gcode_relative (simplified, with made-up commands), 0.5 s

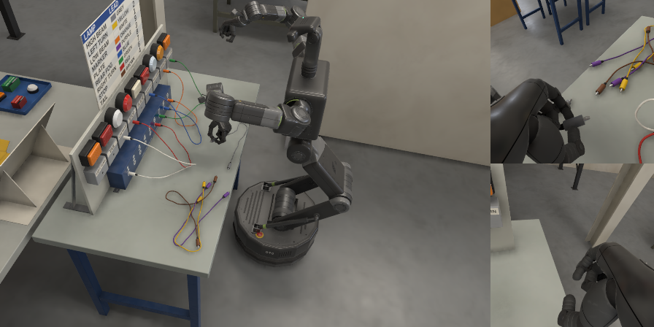R 447 -320 280, 22 27 -94, 78 -63 -1, 12, tips 17 28 106, 17 66 108, 6 44 74, -10 40 66, -21 39 59. L 353 227 99, 26 37 -89, 87 -49 5, 2, tips 18 -34 105, 18 -58 107, 7 -45 63, -10 -43 56, -22 -42 51. Base. Camera 57 1428 1299, 8 -68 -73, -98 -20 8

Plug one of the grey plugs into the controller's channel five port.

T1 G91 G1 X0.0 Y0.0 Z0.0 A0.0 B0.0 C0.0 S11.9
T2 G91 G1 X110.9 Y-21.8 Z18.5 A-2.3 B-3.7 C-28.3 S0.0
T2 M100 (thumb) 1.6 -9.5 -6.0
T2 M100 (index) 2.0 6.8 -5.3
